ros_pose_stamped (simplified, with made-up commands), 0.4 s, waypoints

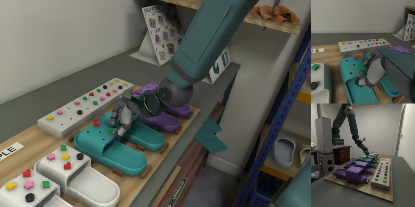R 133 -519 86, 41 -17 -89, -47 -88 -5, 14, tips 17 26 105, 17 67 107, 7 43 74. Base. Camera 496 -75 518, -66 -57 -50, -71 68 16
pose: {position: {x: 0.1335, y: -0.5194, z: 0.0862}, orientation: {x: 0.943, y: -0.239, z: 0.228, w: 0.033}}
gripper: {position: 0.0140}
thumb: {thumb_x: 0.0171, thumb_y: 0.0264, thumb_z: 0.1054}
index: {index_x: 0.0175, index_y: 0.0673, index_z: 0.1075}
middle: {middle_x: 0.0065, middle_y: 0.0434, middle_z: 0.0737}
base: {forward: 0.0000, left: 0.0000, turn_left: 0.000}

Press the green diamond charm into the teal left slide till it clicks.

pose: {position: {x: 0.1375, y: -0.5094, z: 0.0862}, orientation: {x: 0.962, y: -0.199, z: 0.188, w: 0.005}}
gripper: {position: 0.0135}
thumb: {thumb_x: 0.0170, thumb_y: 0.0270, thumb_z: 0.1064}
index: {index_x: 0.0179, index_y: 0.0682, index_z: 0.1076}
middle: {middle_x: 0.0066, middle_y: 0.0437, middle_z: 0.0733}
base: {forward: -0.0001, left: 0.0000, turn_left: 0.001}
